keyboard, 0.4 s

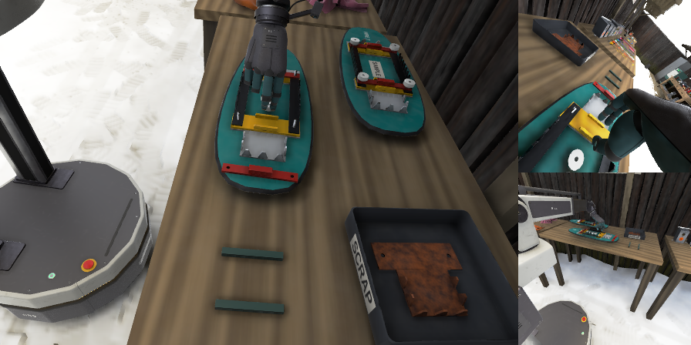R 61 389 568, -1 100 -1, -4 -1 -100, 27, tips 15 26 122, 24 68 123, 6 69 123, -9 31 79, -18 32 70. Base. Camera 1338, 8 73 68, 99 -10 0

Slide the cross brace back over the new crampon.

> a9 s104 i1 e2
